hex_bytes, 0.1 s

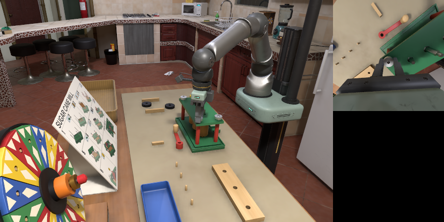R 128 439 825, 0 100 0, 35 0 94, 27. Base. Camera 592, 0 45 90, 100 -1 0

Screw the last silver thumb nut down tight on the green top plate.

803806801803803A97CE7800800800
